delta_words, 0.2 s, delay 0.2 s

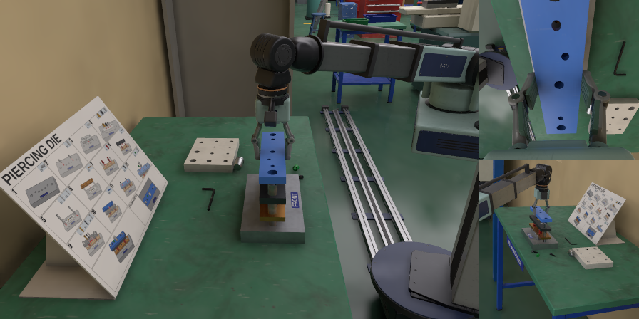R 61 394 781, 0 100 0, -100 0 8, 56. Base. Camera 556, -2 46 89, 100 4 0

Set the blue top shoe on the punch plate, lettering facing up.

R down 1 close 12
